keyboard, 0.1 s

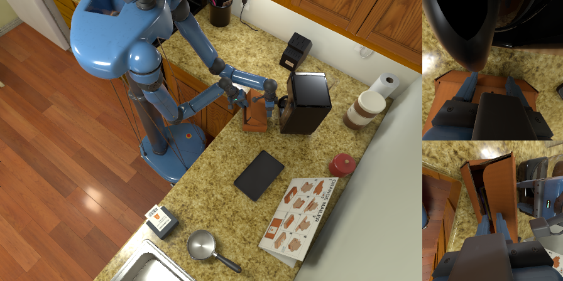R 223 1339 896, 57 82 -4, 82 -57 -6, 18. L 376 1386 891, 17 98 -6, -7 -5 -100, 64. Base. Camera 1458, 2 90 44, 100 -2 0

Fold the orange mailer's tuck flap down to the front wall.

R> a2 f7 L> x1
